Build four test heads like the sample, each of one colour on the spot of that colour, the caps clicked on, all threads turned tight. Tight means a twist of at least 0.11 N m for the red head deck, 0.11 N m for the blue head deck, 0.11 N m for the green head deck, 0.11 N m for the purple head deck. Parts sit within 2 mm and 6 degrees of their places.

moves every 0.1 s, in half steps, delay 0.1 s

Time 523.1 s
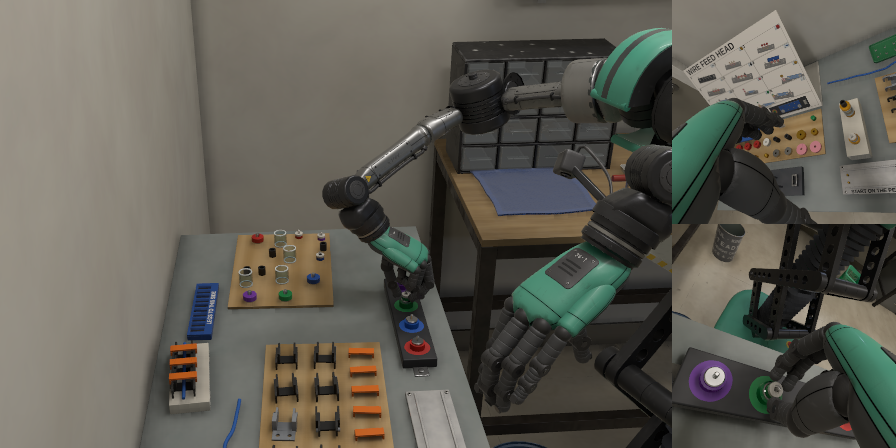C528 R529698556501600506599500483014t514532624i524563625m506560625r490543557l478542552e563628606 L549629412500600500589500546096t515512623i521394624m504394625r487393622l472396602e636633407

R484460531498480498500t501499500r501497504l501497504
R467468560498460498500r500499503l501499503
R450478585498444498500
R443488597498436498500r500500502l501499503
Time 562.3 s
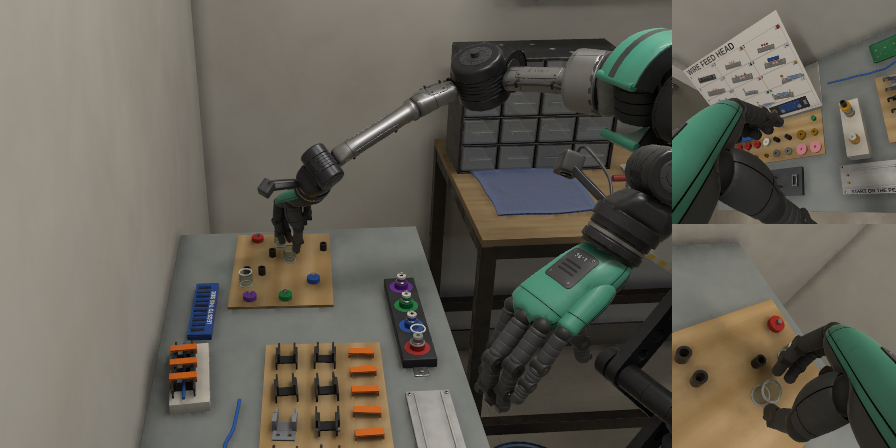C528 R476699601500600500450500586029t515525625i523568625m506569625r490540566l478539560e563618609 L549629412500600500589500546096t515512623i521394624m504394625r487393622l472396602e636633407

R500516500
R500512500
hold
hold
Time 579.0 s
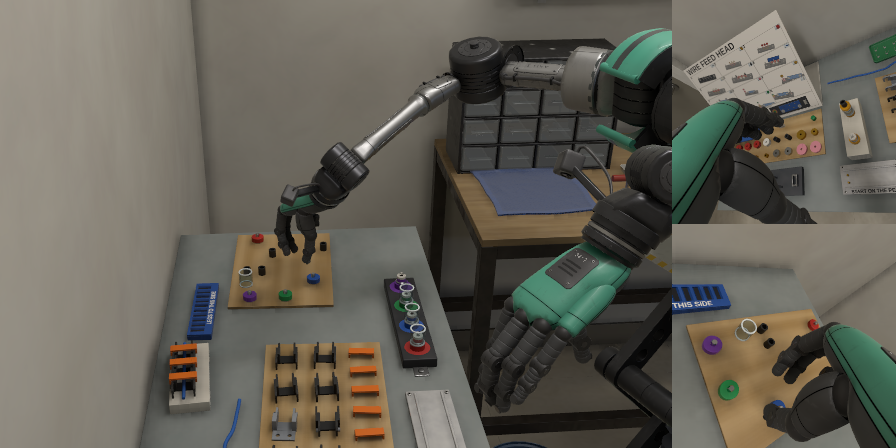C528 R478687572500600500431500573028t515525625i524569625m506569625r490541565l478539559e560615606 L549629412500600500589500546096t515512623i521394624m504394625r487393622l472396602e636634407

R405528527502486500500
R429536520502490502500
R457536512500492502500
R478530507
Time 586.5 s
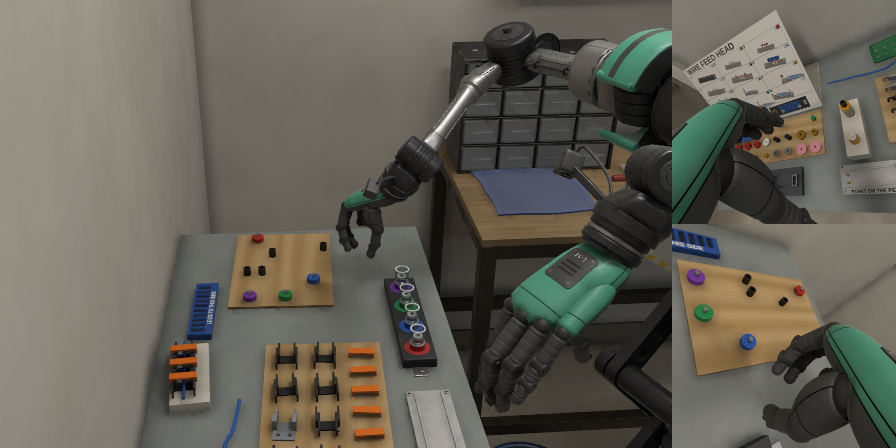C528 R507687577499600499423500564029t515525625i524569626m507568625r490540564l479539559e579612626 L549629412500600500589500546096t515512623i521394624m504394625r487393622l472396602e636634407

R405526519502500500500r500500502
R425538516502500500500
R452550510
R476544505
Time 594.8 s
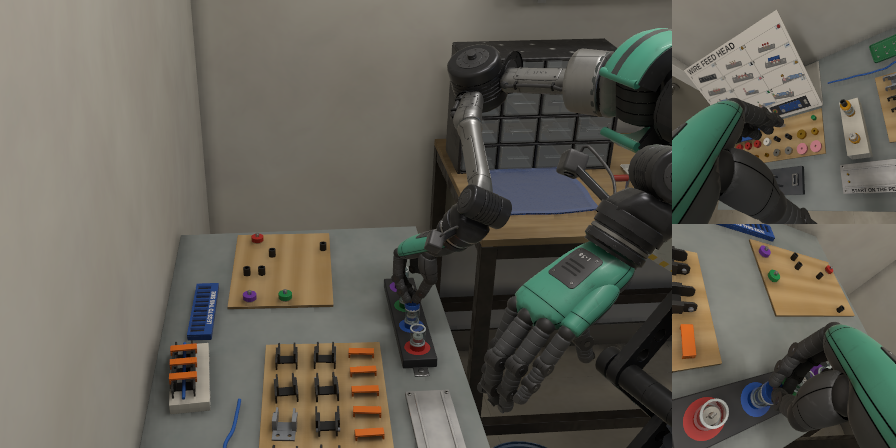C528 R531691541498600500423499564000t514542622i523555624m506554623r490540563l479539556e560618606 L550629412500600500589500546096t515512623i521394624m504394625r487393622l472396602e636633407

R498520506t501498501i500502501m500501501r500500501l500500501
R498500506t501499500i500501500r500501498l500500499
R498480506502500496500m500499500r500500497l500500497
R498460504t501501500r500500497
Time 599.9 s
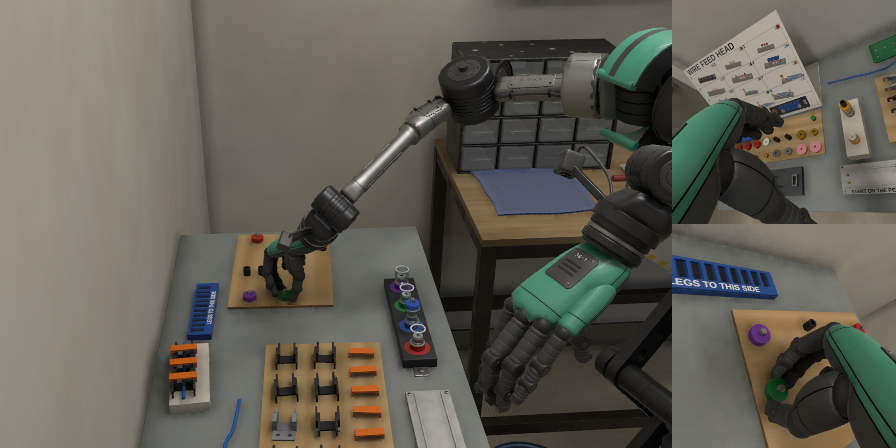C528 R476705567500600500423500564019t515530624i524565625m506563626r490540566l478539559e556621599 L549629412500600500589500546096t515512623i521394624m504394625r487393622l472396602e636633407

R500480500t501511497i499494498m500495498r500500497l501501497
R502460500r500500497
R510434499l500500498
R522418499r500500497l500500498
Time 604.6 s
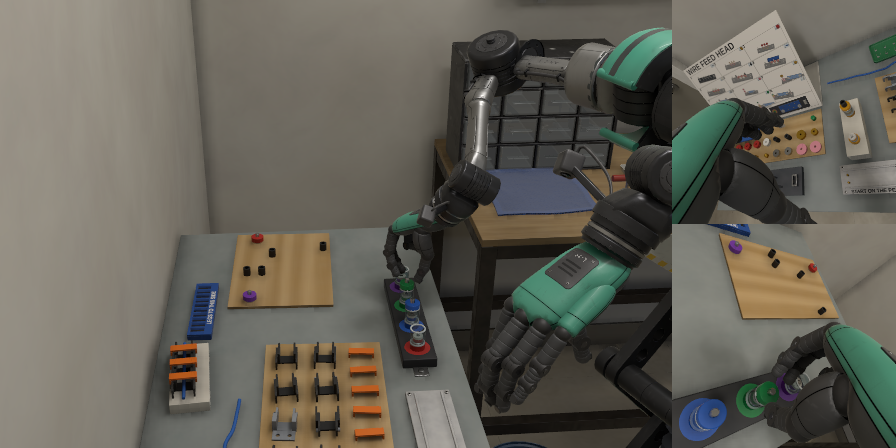C528 R530689557500600500423500564026t515527624i523567626m507567626r490540564l478540558e571615619 L549629412500600500589500546096t515512623i521394624m504394625r487393622l472396602e636633407

Rt500504500i500494500m500494500
R500500500t500504500i500495499m500495499
R500504500i500496500m500497500
R500506500t500504500i500498500m500498500
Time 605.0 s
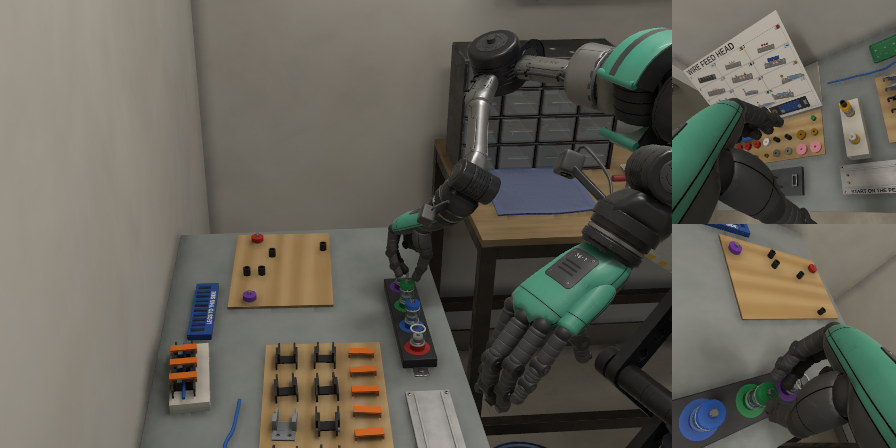C528 R530688557500600500423500564013t515531624i524560625m507560625r490540566l479539560e571615619 L549629412500600500589500546096t515512623i521394624m504394625r487393622l472396602e636633407

R500508500t500502500i500499500m500499500
R500508500t501507498i499496498m499496498r500500498l500501498
R500512500t500501500i500499500m500499500r500500499l500501500
R500518500i500501501m500501501r500500501e494498494
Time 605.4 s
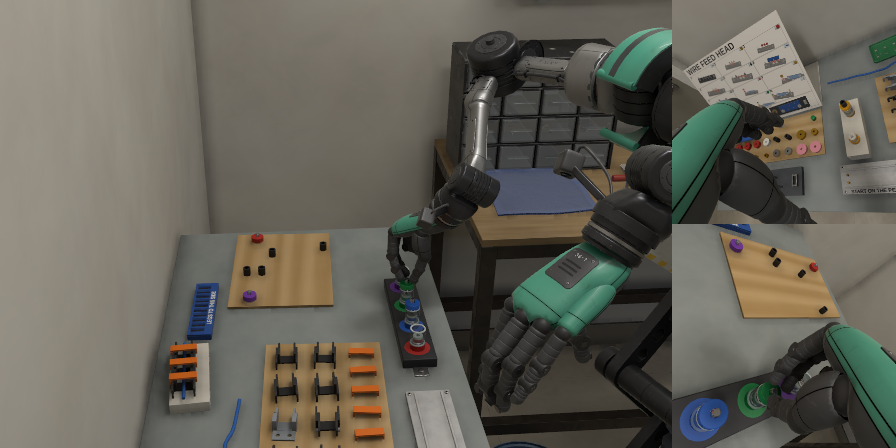C528 R530690557500600500423500564006t515536624i523557625m506557625r490540566l479539559e571615619 L549629412500600500589500546096t515512623i521394624m504394625r487393622l472396602e636633407

R500522502i501502501m500502501r500500501l500500501
R502530500500500498500i501504501m500503501
R502534500
Rt500499501i501505502m500504502
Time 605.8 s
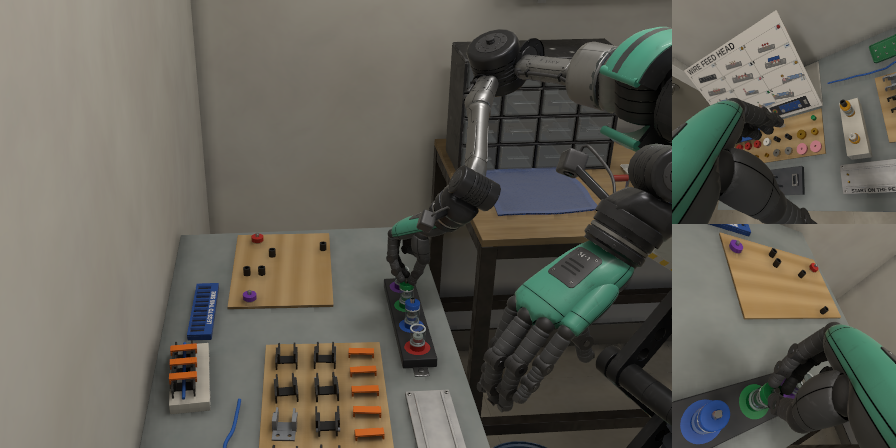C528 R529691557498600500423499564004t515536624i523555624m506556624r490540566l479540560e570615618 L550629412500600500589500546096t515512623i521394624m504394625r487393622l472396602e636633407

R502520502i502506502m501504502
R502500502t501501500i501503501m500502501
R502480502t501505498i500501500m500499500r500500498l500500498
R500462502i500499500r500500497
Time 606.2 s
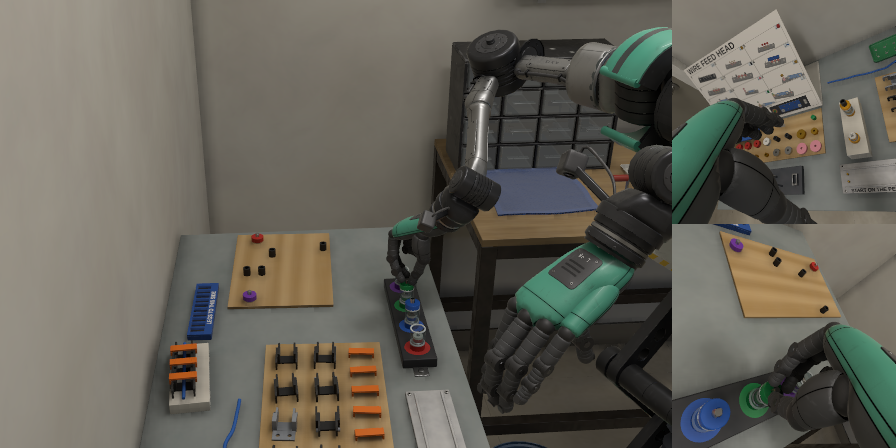C528 R530691557499600500423499564004t515537624i523556624m506557624r490540566l479539560e571615618 L550629412500600500589500546096t515512623i521394624m504394625r487393622l472396602e636633407

R502452500t499497501i500501501m500501501r500500501l500499500
R502458500t499495502r500500502l500500501
R502472500
R500488500
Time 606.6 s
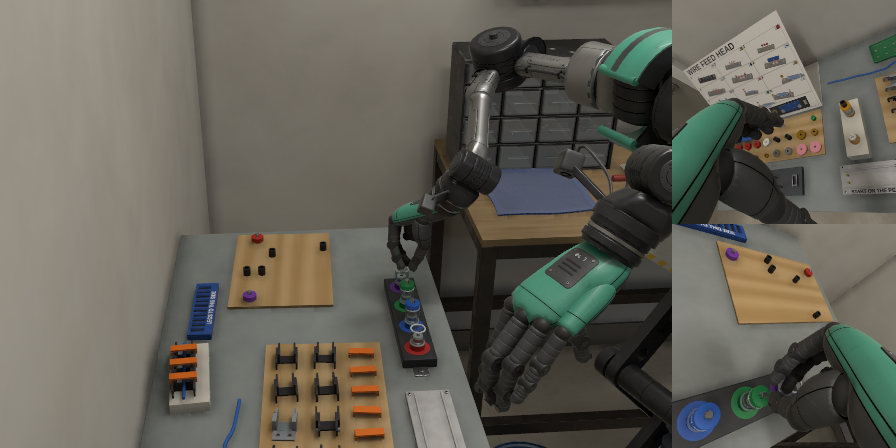C528 R530683557500600500423500564005t515537624i524557625m506557625r490540566l478539559e572613620 L550629412500600500589500546096t515512623i521394624m504394625r487393622l472396602e636633407

hold
hold
hold
R484498503t500498500i500502500m500502500
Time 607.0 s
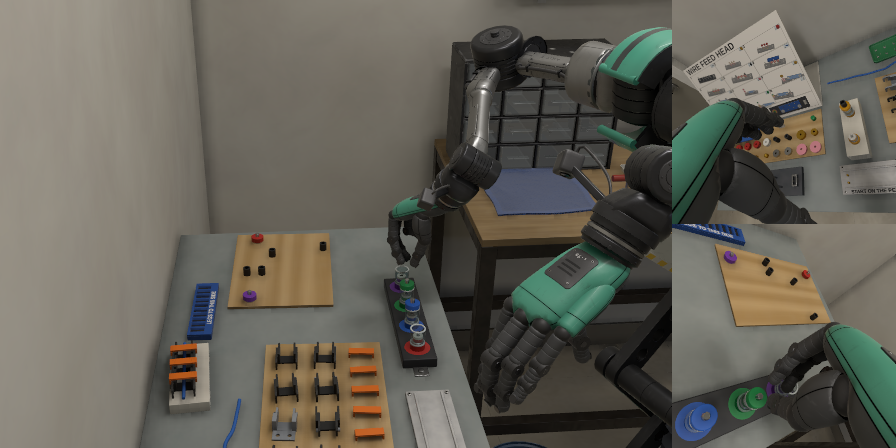C528 R530682557500600500423500564007t515536625i524558626m506558625r490540566l478539559e573613620 L549629412500600500589500546096t515512623i521394624m504394625r487393622l472396602e636633407

R462500504t500492500i500508500m500508500
R438500507500498500500t500489500i500511500m500511500
R420502510m500508500
R405502513500496500500i500504500
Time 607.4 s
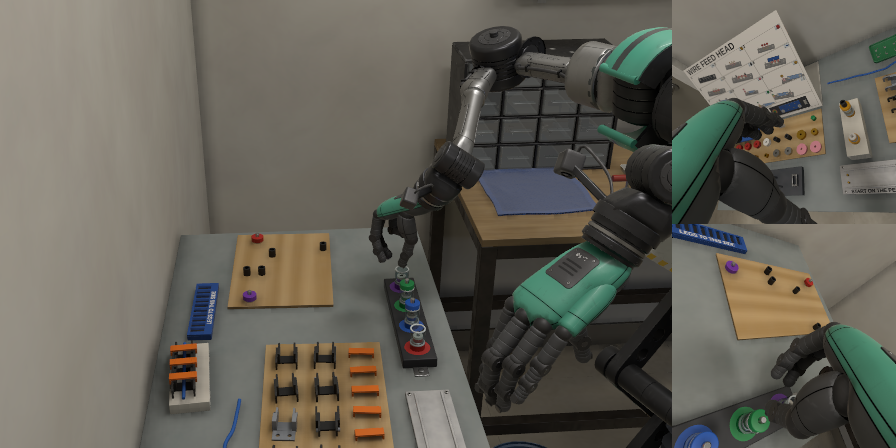C528 R521682558500600500423500564024t515527625i524567626m506567625r490540566l478539559e571613619 L549629412500600500589500546096t515512623i521394624m504394625r487393622l472396602e636633407

R397502513
R393500513500496502500
R391500514500496502500e468496466
R391502514
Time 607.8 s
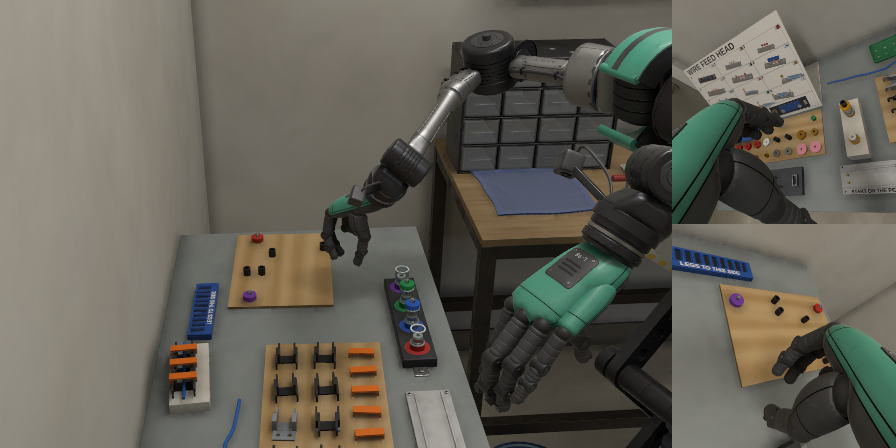C528 R500682561501600500421500562029t515525625i524569626m506569625r490540566l478539559e567613615 L549629412500600500589500546096t515512623i521394624m504394625r487393622l472396602e636633407

R391504514500496502500
R393512513
R393518513500496502500
R396532511500496502500
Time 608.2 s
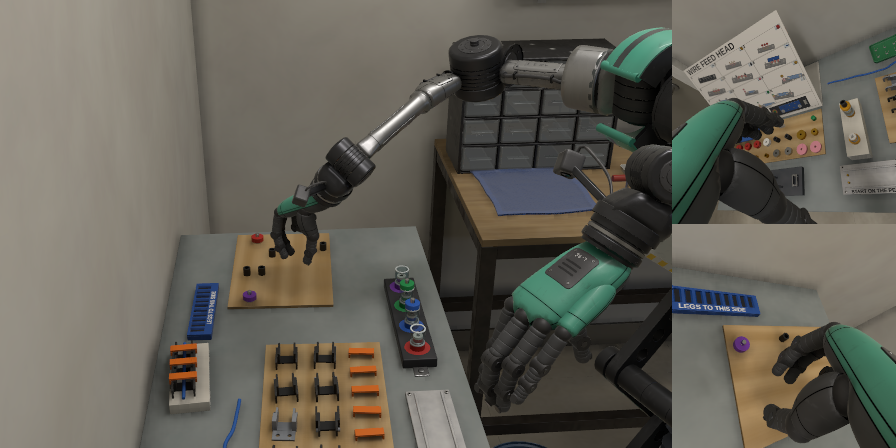C528 R479684563501600500420501560029t515525625i524569626m506569625r490540566l478539559e560613607 L549629412500600500589500546096t515512623i521394624m504394625r487393622l472396602e636633407

R404544511
R428554508500498502500
R452556506500498502500
R476546503
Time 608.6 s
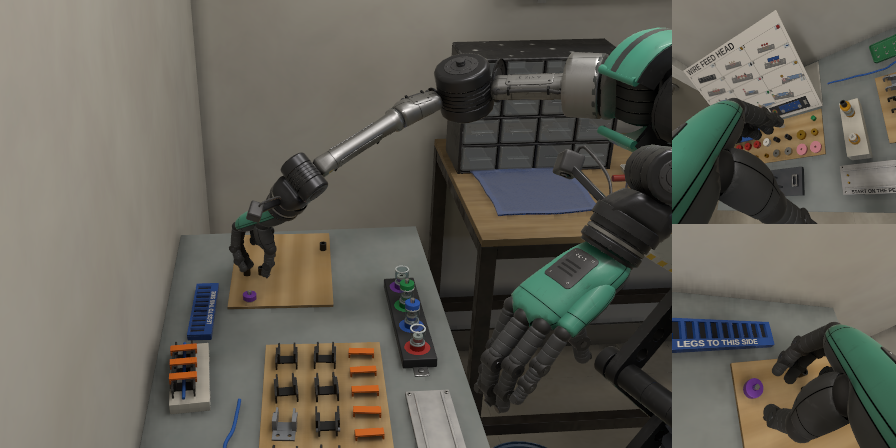C528 R462693565501600500419501558029t515525625i524569626m506569625r490540566l478539559e553618593 L549629412500600500589500546096t515512623i521394624m504394625r487393622l472396602e636633407

R490534501500498502500
R498518500
hold
hold
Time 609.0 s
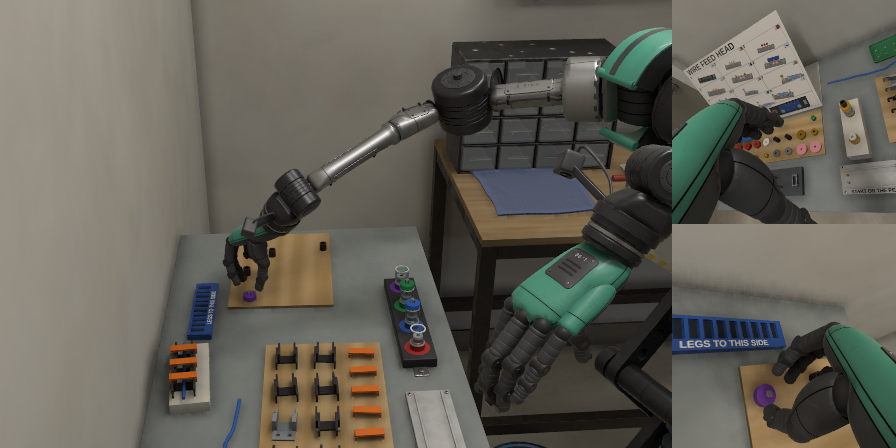C528 R459699566500600500418500557029t515525625i524569626m506569625r490540566l478539559e552622588 L549629412500600500589500546096t515512623i521394624m504394625r487393622l472396602e636633407

hold
R502510500
R502520500
R502526500
R500524500
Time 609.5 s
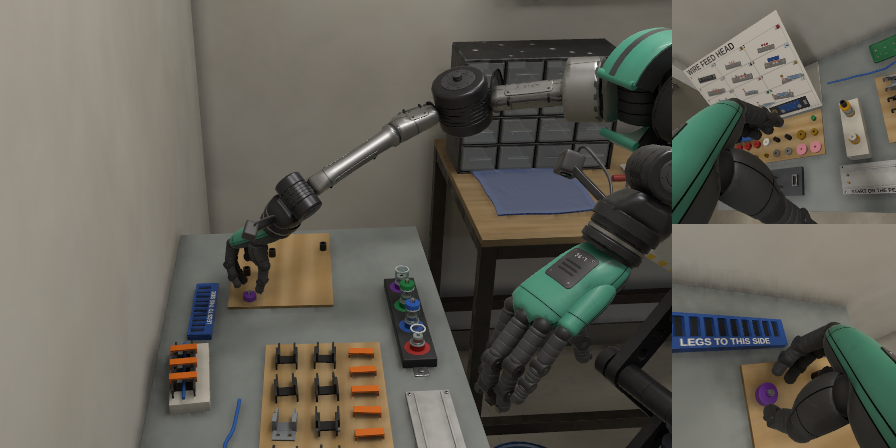C528 R460701566500600500418500557029t515525625i524569626m506569625r490540566l478539559e552622588 L549629412500600500589500546096t515512623i521394624m504394625r487393622l472396602e636633407

R500520500
R500514500
hold
hold
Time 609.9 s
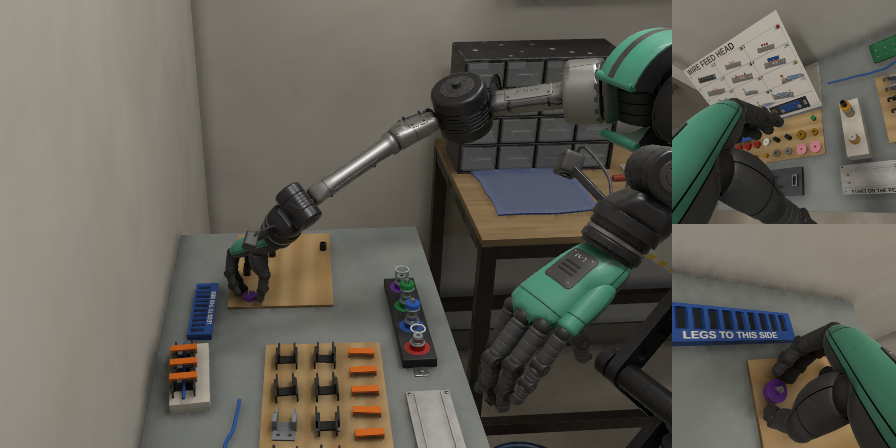C528 R459705566500600500418500557029t515525625i524569626m506569625r490540566l478539559e552624586 L549629412500600500589500546096t515512623i521394624m504394625r487393622l472396602e636633407

R500500500
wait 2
Rt500507500i500494500m500495500
hold
Rt500507500i500494500m500495500
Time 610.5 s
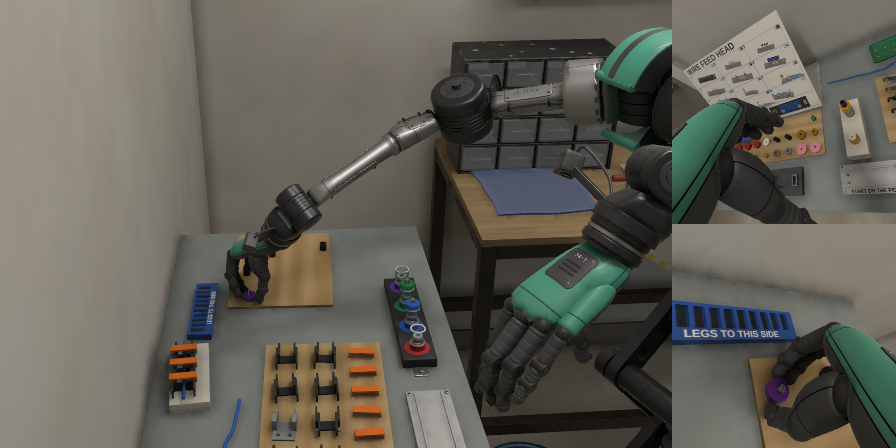C528 R459705566500600500418500557023t515528625i524566626m506566626r490540566l478539559e552625586 L549629412500600500589500546096t515512623i521394624m504394625r487393622l472396602e636633407

Rt500501500i500499500m500495500
Rm500494499
Rt501506498i500495499m500498499
Rt501514496i499493498m500497498r500500497l501500498
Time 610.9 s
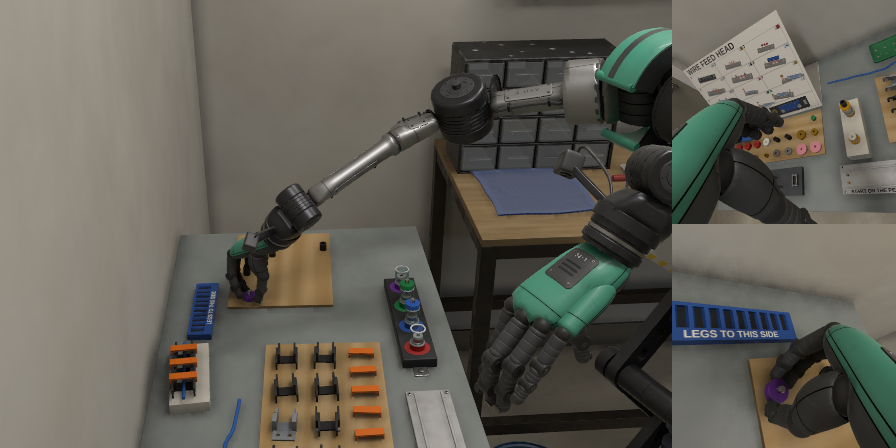C528 R459705566500600500418500557020t515528625i524564626m506562626r490540566l478539559e552625586 L549629412500600500589500546096t515512623i521394624m504394625r487393622l472396602e636633407

Rt501515496i499493498
R502488500m500496498r500500497l501501497
R502470500i499493498m500495498r500500497
R506446502r500500497l500500498
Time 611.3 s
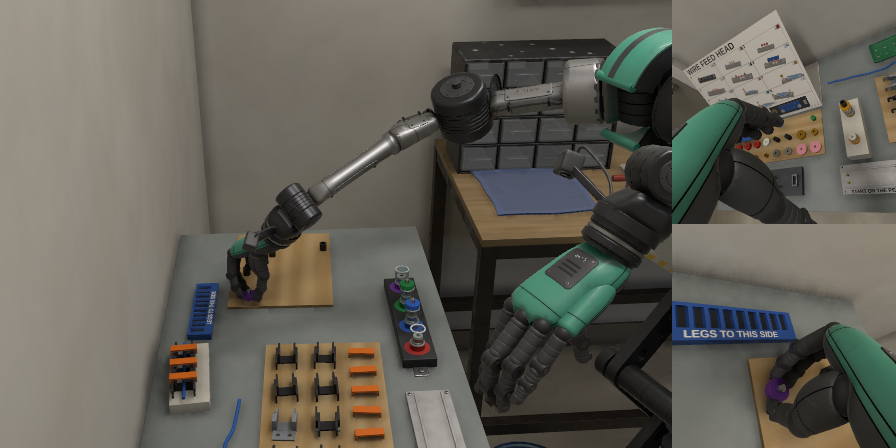C528 R460704566500600500418500557017t514531624i524563626m506563625r490540563l479540556e552624586 L549629412500600500589500546096t515512623i521394624m504394625r487393622l472396602e636633407

R518424503i499492498r500500497l500500498
R544418506r500500497l500500498
R575426508500500502500t503515495i498491497m499494497l500501498
R603444511t503517495m499493497r500501497l500501498
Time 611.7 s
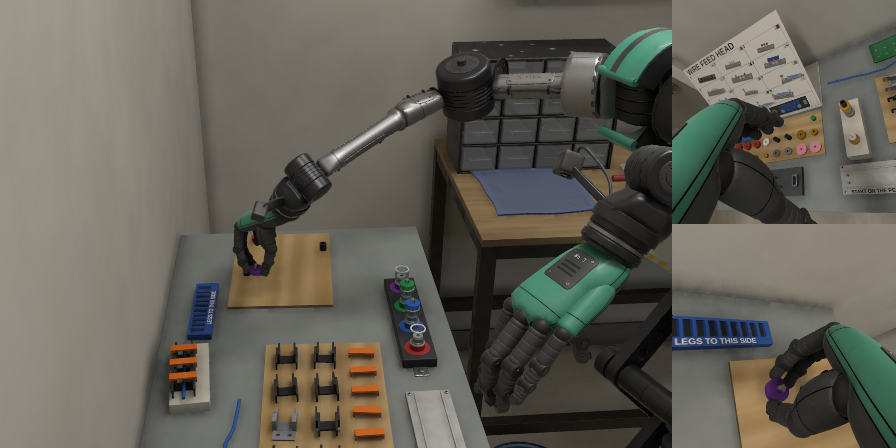C528 R465690566499600500418500557017t514531624i525563626m506563625r490540559l479540554e554618595 L549629412500600500589500546096t515512623i521394624m504394625r487393622l472396602e636633407

R617462512l500501498
R623478512500500500500i498490497l500501498
R623490512r500501499
R625498512500500500500
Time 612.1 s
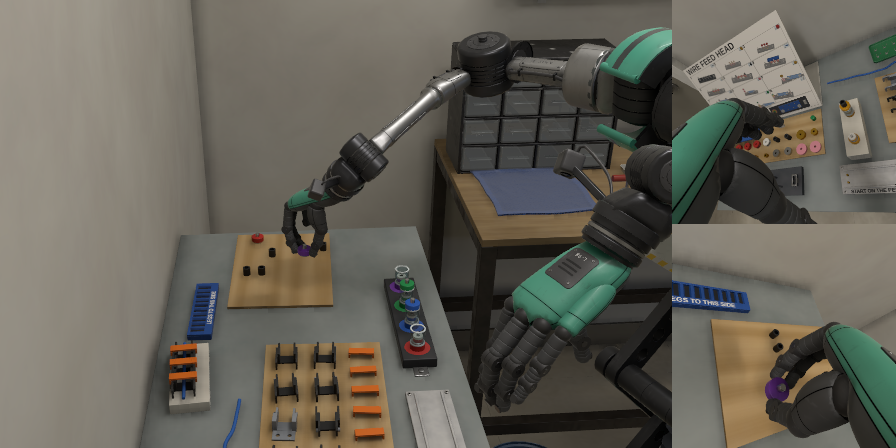C528 R488683569497600500418498558017t515531624i524563626m506562625r490541557l478542551e565613613 L549629412500600500589500546096t515512623i521394624m504394625r487393622l472396602e636633407

R625502512
R625506512r499502499
R625510512
R613518512500500500500
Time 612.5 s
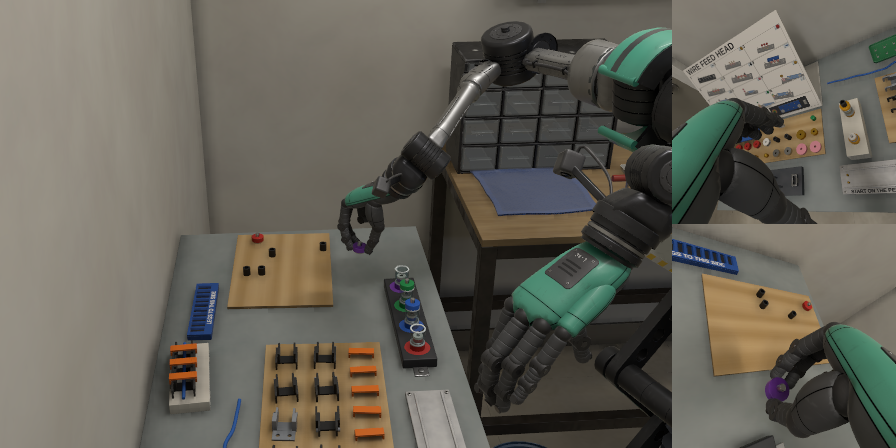C528 R512683571497600500418497558017t515531624i524563626m506562625r490543556l478542551e578612624 L549629412500600500589500546096t515512623i521394624m504394625r487393622l472396602e636633407

R591526509
R558534505
R528534503
R508526502
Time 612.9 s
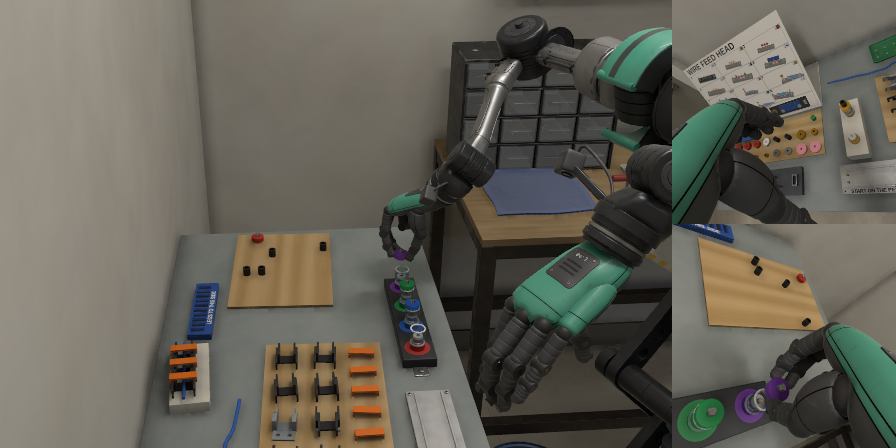C528 R528688572496600500418497557017t515531624i524563626m506562625r490543556l478542551e586611630 L550629412500600500589500546096t515512623i521394624m504394625r487393622l472396602e636633407

R500514500
hold
hold
hold
R500502500498500496500
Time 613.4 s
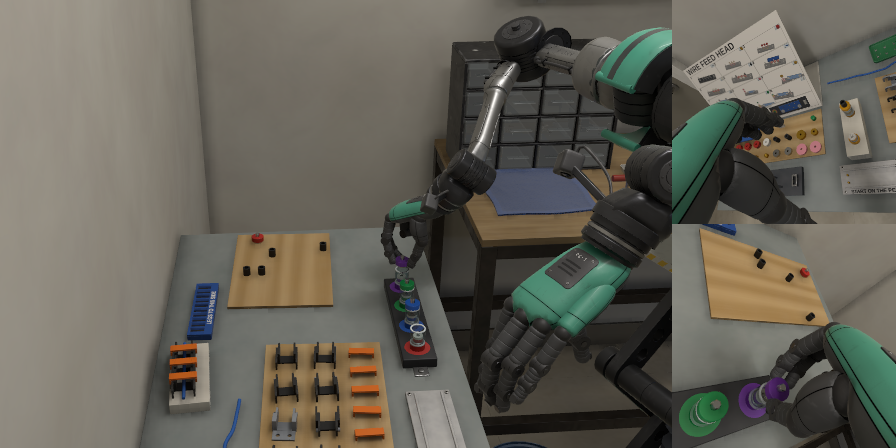C528 R529691572497600500418497557017t515531624i524563626m506562625r490543556l478542551e585611629 L549629412500600500589500546096t515512623i521394624m504394625r487393622l472396602e636633407

R498504498496500494500
R498506498
R500506498
R502508500
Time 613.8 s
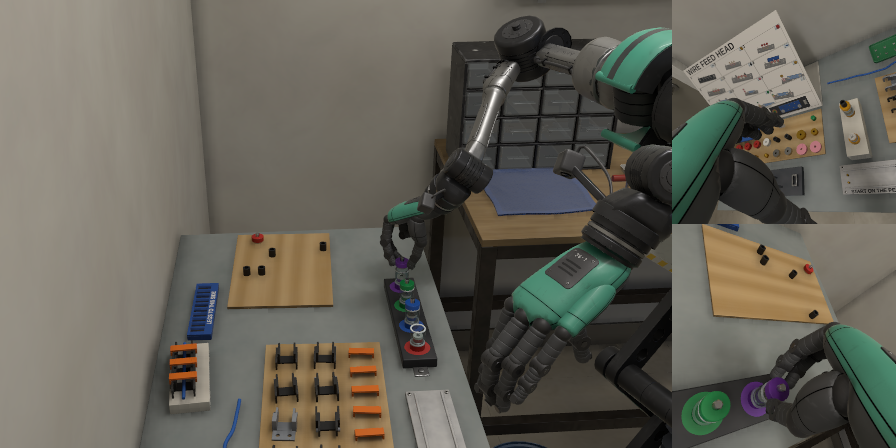C528 R528692572499600498418500557017t515531624i524563626m506562625r490543556l478542551e585611629 L549629412500600500589500546096t515512623i521394624m504394625r487393622l472396602e636633407

R500508502
hold
hold
hold
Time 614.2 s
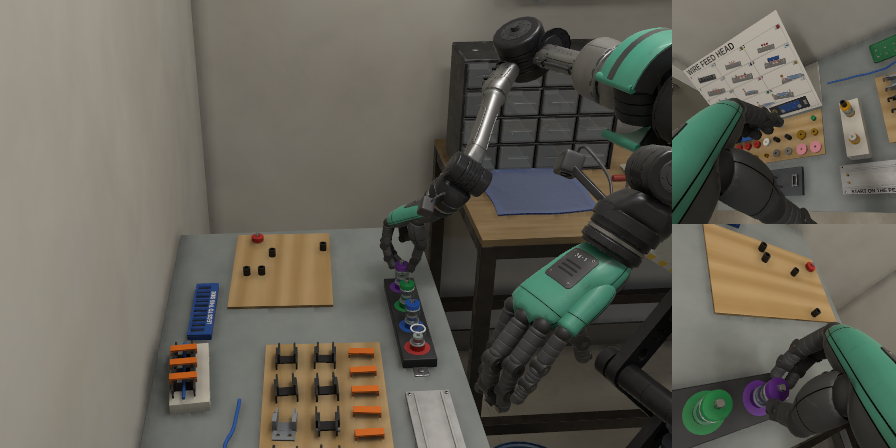C528 R528693572499600498418500558017t515531624i524563626m506562625r490543556l478542551e585611629 L549629412500600500589500546096t515512623i521394624m504394625r487393622l472396602e636633407

R502498500500498500500t501512497i499492498m500496499
Rt500504499i500497499m500498499
Rt500499500i500501500m500501500
R500498500t500499500
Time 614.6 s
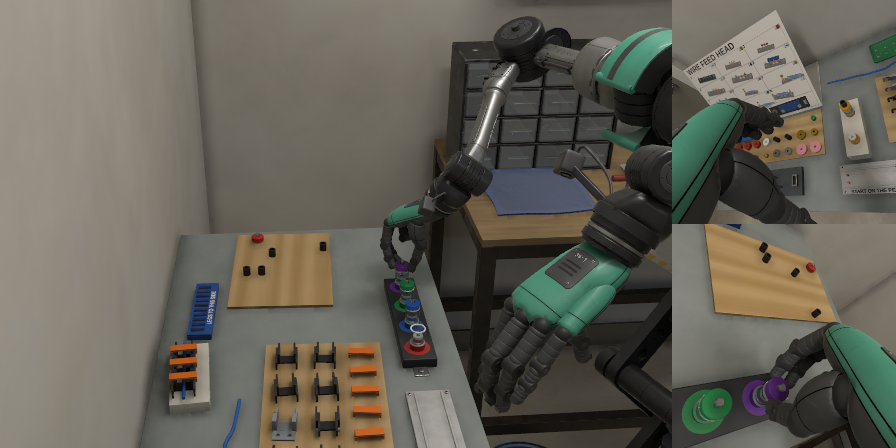C528 R529693572499600498418500557018t515530625i524564626m506563625r490543556l478542551e585611629 L549629412500600500589500546096t515512623i521394624m504394625r487393622l472396602e636633407

R500494500t500498500i499502500m500502500
R500488500t500498500i500502500m500502500
R500480500502500500500t500497500i500503500m500503500
R500474502504502498500m500502500r500499502l500499501
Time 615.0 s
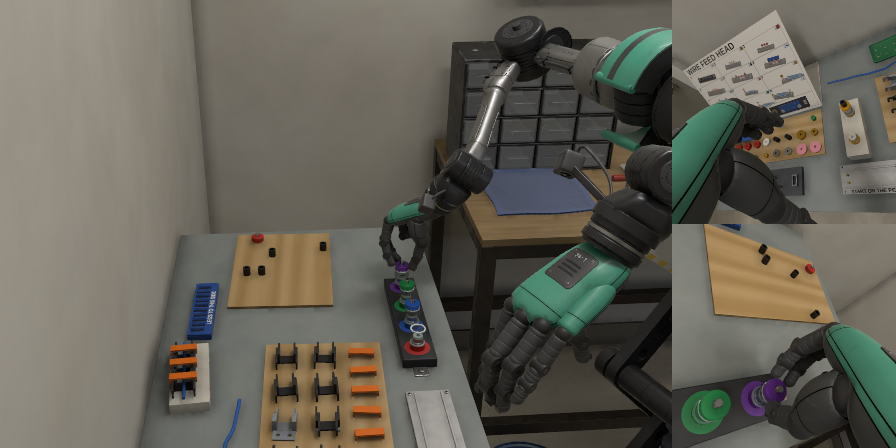C528 R529692572499600499418500557023t514528625i524567626m506565625r490543556l478542551e585611629 L549629412500600500589500546096t515512623i521394624m504394625r487393622l472396602e636633407

R500480502r501496503l501498505
Ri500500499r500499505l500499503
Rm501500500r500499503l501499505
Rt501500500i500499500r500501505l501499504
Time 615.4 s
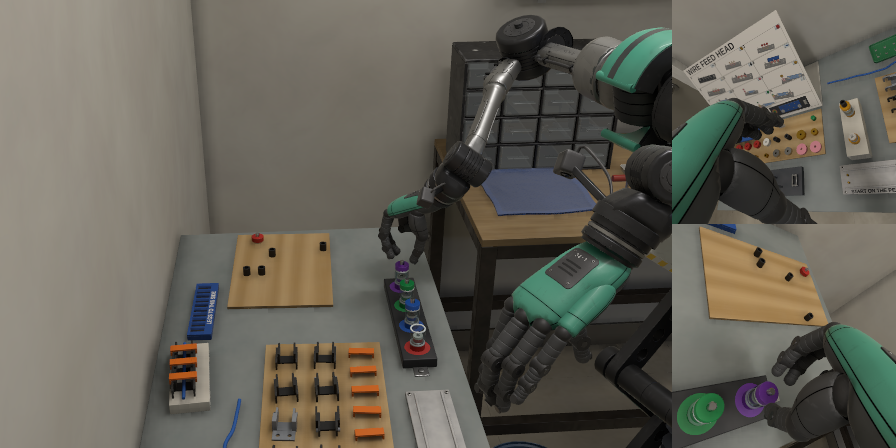C528 R529688573500600500418500557026t514526625i524568625m506567625r490541560l478540555e586611630 L549629412500600500589500546096t515512623i521394624m504394625r487393622l472396602e636633407

hold
R500498500t500506500i500495500m500495500r500500504l500499503
Rt500506500i500494500r500499503
Rt500506500i500494500m500495500l500500501
